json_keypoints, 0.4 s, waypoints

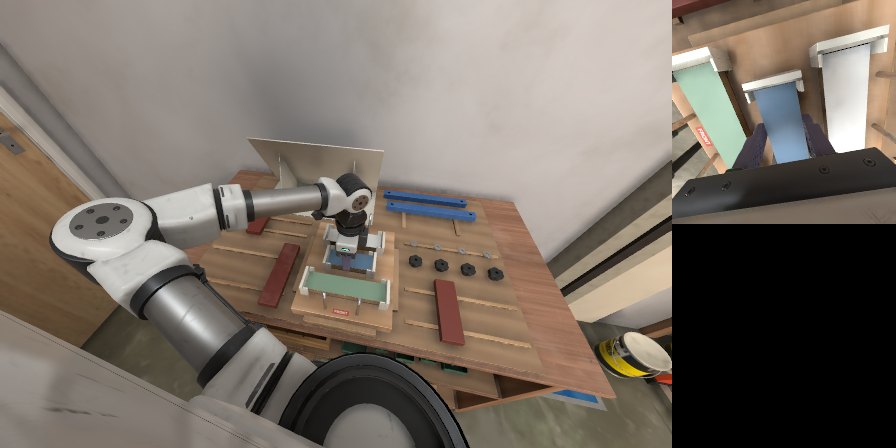R 601 110 79, 0 0 -100, 99 13 0, 49. Base. Camera 246 26 590, 66 22 -72, 32 -95 0
{"arm": {"points": [601.2, 110.5, 199.1, 566.5, 105.6, 79.2, 635.3, 114.6, 79.0]}, "base": [0.0, 0.0, 0.000]}

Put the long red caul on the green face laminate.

{"arm": {"points": [600.2, 110.3, 199.3, 560.1, 104.8, 79.0, 641.8, 115.6, 79.5]}, "base": [-0.6, -0.4, 0.000]}
